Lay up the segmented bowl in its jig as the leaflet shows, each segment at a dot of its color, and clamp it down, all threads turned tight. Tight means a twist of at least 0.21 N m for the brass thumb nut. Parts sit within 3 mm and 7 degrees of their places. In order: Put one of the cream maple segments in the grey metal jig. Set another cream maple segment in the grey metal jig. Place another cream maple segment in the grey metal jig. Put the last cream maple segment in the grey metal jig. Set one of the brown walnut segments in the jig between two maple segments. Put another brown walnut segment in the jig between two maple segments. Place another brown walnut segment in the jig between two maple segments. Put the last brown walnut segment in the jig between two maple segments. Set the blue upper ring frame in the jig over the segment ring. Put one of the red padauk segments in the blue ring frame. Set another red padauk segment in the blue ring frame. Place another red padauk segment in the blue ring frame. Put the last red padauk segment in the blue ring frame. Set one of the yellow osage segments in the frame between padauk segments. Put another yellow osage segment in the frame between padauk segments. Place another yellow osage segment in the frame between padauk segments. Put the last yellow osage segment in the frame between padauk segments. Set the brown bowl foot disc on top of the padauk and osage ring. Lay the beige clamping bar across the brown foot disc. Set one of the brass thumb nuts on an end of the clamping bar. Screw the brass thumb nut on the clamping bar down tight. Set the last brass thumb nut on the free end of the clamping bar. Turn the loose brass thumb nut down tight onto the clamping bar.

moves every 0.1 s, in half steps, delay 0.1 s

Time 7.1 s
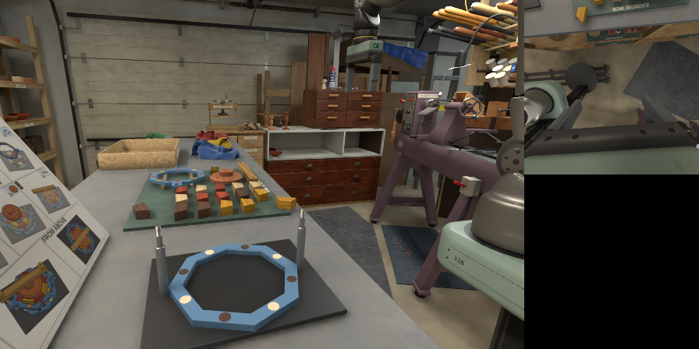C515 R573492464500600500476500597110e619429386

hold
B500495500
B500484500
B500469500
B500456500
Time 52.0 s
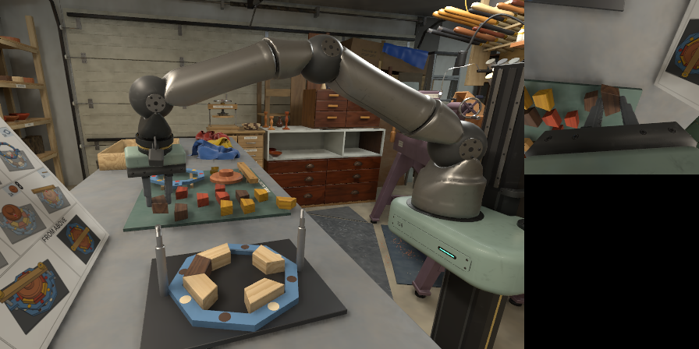C515 R446554392489597523409499458029e534474412

R593492425499524498500
R593492425499524498500
R593494425499522498500
R593496425499522498500
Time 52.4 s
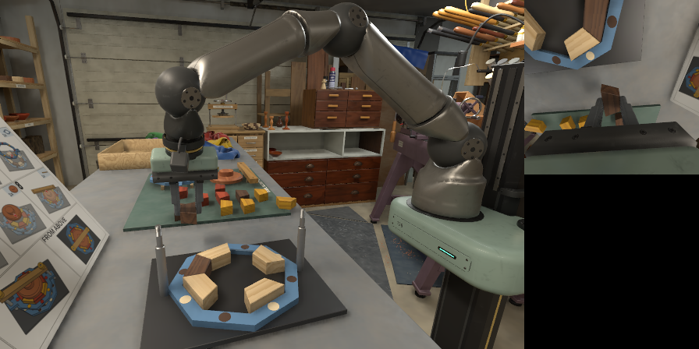C515 R467552376493597524403499476029e543462405

R594498424500524500500e530472470
R593500427502524499500
R592502427502522499500
R586508430502522499500
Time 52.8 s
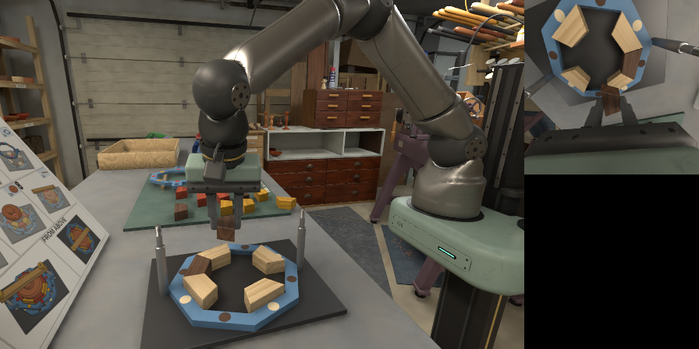C515 R487551359498597525400499493029e550455398

R579512438502520499500
R558518455499514498500
R534518473499508498500
R515512489
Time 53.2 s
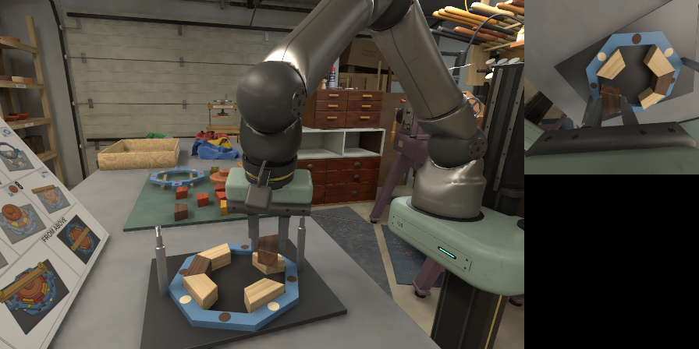C515 R504554345501597526400499507029e554453391

hold
hold
hold
R500504500
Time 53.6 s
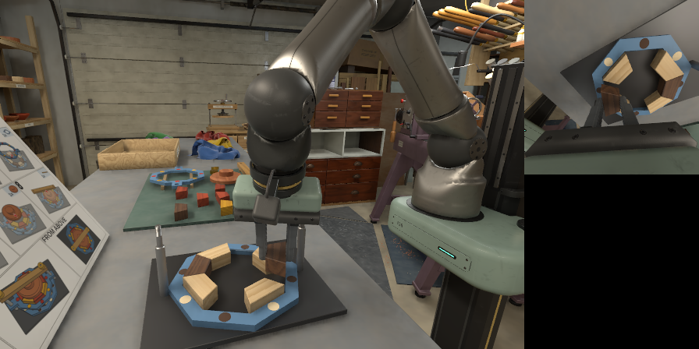C515 R506556344503597526400500509029e554453390

R501510502501500502500
R499516503
R498516501
R500518500
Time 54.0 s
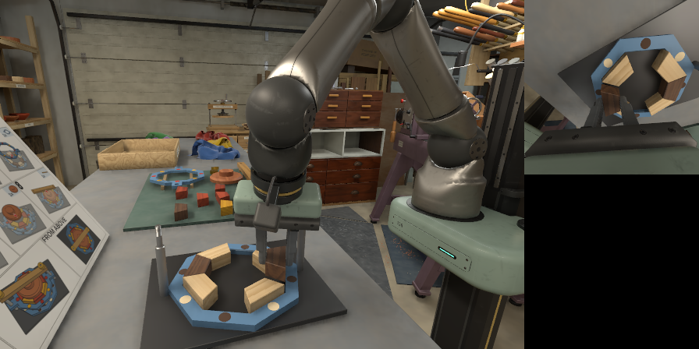C515 R506558344502596526400499509029e554454389

R500520500
R500520500
R500520500
R500516500
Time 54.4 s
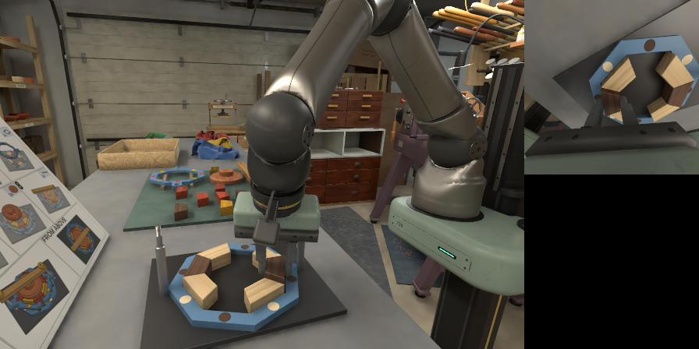C515 R506562344502596526400499509029e552456388

R500510500
hold
hold
R500500500500500500513
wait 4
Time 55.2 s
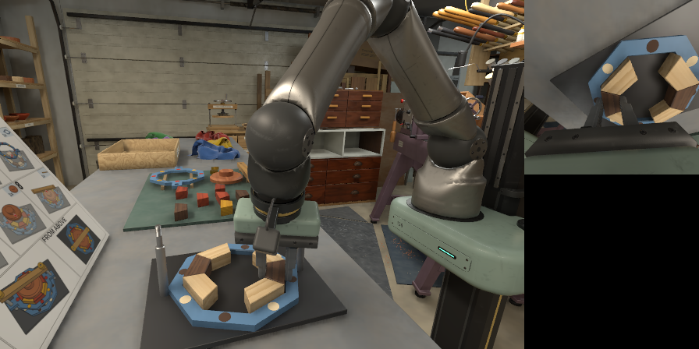C515 R506564344502596526400499509029e551457388

hold
hold
hold
R500492500
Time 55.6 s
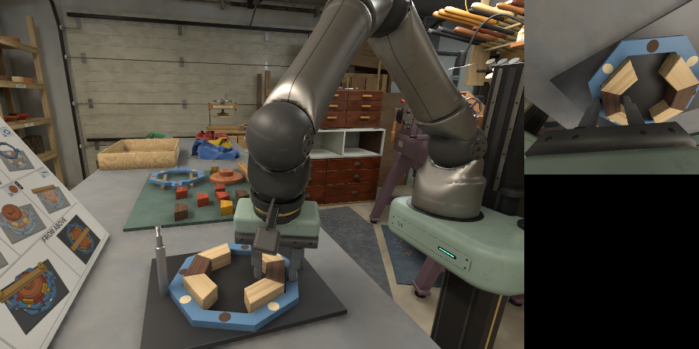C515 R506564344502596526400499509042e551457388

R500474500
R492464515499498498500
R480462541497496499500
R467468571493492499500
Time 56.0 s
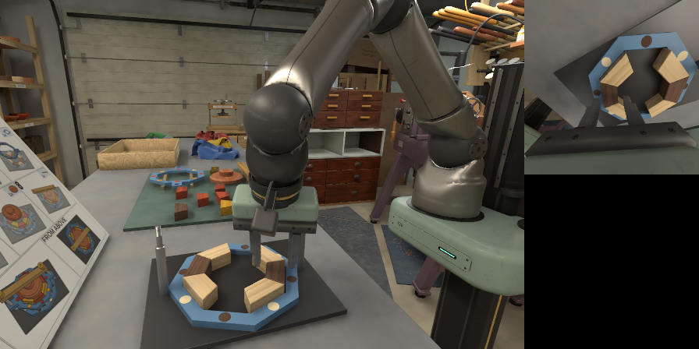C515 R505558347502597526400500508042e553455390

R462474598490488498500
R463480613490486498500
R468484619490486498500e516480579
R472488622490486498500
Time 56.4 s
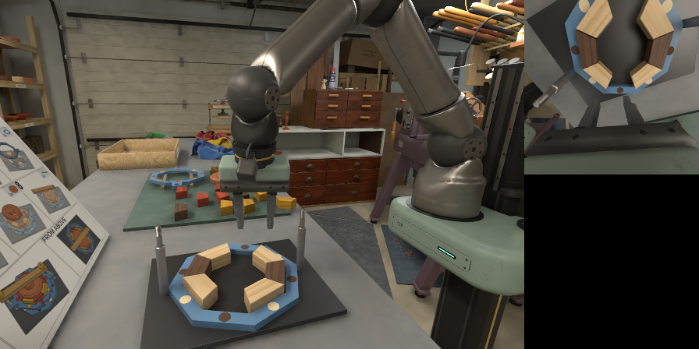C515 R497553369501598519400501498042e556448403

R475492623490486498500
R481494622490486498500
R483496623490486498500
R484498625491486500500
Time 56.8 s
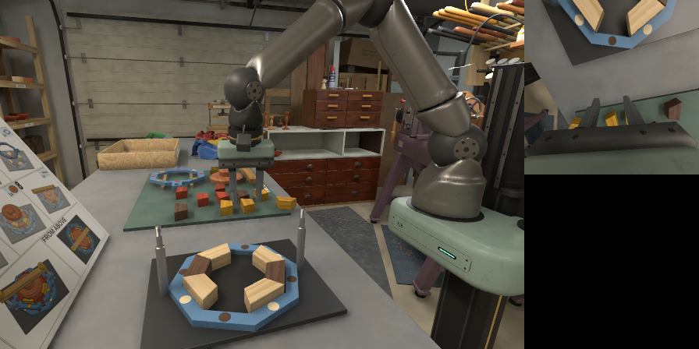C515 R492551396501599511401502488042e561445420

R486500624489486501500
R486504620489486501500
R486510615491486500500
R489516594493488499500
